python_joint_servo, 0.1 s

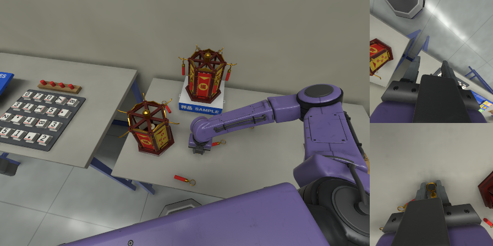R joints 84 45 61 117 -90 -74 -57, 379 -147 23, 0 0 -100, 40 92 0, 26. L joints 93 104 107 128 -28 -134 -104, 330 420 323, 0 0 -100, 0 100 0, 56. Torso joints 811. Base. Head -14 57. Camera 118 -17 714, 52 -13 -84, -24 -97 0
right.servo_j([1.470, 0.779, 1.070, 2.045, -1.563, -1.299, -0.998])
right.gripper.move(0.026)
left.servo_j([1.619, 1.808, 1.871, 2.234, -0.491, -2.341, -1.817])
left.gripper.move(0.056)
torso.move(0.811)
base.move(0.000, 0.000, 0.000)
head.move(-0.240, 1.000)

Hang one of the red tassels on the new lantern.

right.servo_j([1.561, 0.806, 1.100, 2.115, -1.451, -1.377, -0.816])
right.gripper.move(0.000)
left.servo_j([1.619, 1.809, 1.870, 2.235, -0.493, -2.340, -1.819])
head.move(-0.238, 1.000)
